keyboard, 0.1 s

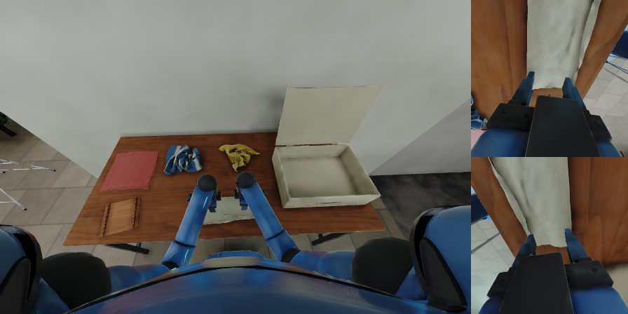R 41 780 296, 0 100 0, -5 0 100, 60. L -112 780 284, 0 100 0, 5 0 -100, 58. Base. Camera 858, 0 80 60, 100 0 0

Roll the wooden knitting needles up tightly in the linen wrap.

R> a2 f4 w8 L> d1 f4 w8 z4
